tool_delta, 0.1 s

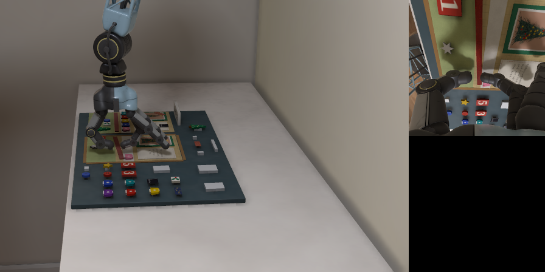R -212 659 1689, 3 100 1, 99 -3 16, 15, tips 0 -22 158, 30 125 157, 0 17 159, -30 125 157. Camera 1542, 1 34 94, 100 -3 0

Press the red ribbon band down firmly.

R502501495500500490497t500504500i500500500m500501500r500500500
